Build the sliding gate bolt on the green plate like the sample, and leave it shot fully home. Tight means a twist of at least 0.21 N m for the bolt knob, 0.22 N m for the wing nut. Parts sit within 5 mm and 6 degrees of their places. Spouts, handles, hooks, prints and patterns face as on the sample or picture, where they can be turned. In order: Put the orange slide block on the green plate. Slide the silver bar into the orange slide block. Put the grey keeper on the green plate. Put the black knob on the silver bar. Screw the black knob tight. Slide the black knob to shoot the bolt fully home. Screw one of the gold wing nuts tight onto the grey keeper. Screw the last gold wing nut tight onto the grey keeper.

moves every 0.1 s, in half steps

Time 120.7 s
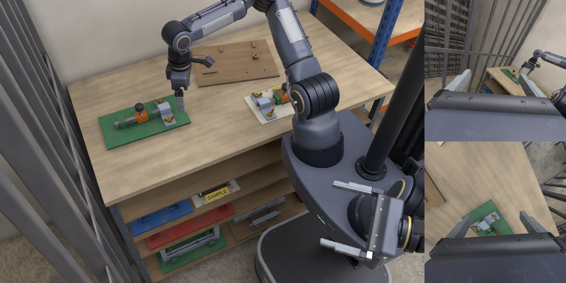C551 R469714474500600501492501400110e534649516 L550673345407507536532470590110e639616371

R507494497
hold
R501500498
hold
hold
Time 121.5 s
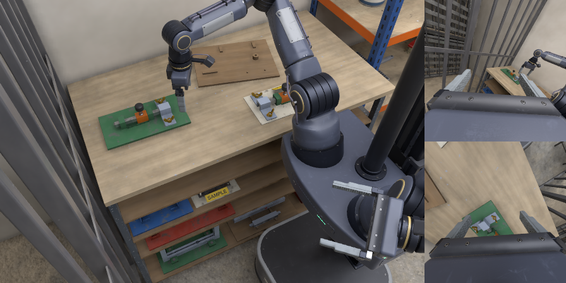C551 R469714474500600500492500400110e534649516 L550673345407507536532470590110e639616371

done
